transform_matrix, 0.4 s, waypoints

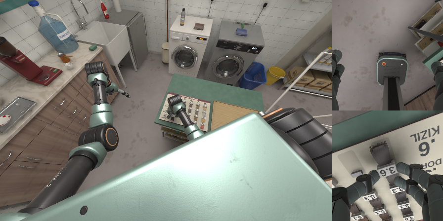R 461 -249 54, 11 -9 -99, 83 55 4, 21, tips 0 -20 146, 12 20 147, -12 16 146. L 614 92 251, 0 0 -100, 0 -100 0, 126, tips 0 75 145, 12 -74 147, -12 -74 147. Base. Head -24 60. Camera 115 -27 830, 45 -20 -87, -41 -91 0
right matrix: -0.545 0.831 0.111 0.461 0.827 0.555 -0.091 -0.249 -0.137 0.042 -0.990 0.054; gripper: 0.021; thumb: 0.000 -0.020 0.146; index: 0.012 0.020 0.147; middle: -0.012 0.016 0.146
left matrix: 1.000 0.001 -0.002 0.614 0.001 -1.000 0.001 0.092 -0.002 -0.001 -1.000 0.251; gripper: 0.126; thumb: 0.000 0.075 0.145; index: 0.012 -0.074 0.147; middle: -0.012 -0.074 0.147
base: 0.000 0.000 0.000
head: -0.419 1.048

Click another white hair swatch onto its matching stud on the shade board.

right matrix: -0.533 0.840 0.107 0.463 0.837 0.541 -0.080 -0.250 -0.125 0.046 -0.991 0.040; gripper: 0.005; thumb: 0.000 -0.015 0.145; index: 0.012 0.014 0.145; middle: -0.012 0.014 0.145
left matrix: 1.000 0.001 -0.002 0.614 0.001 -1.000 0.000 0.092 -0.002 0.000 -1.000 0.251
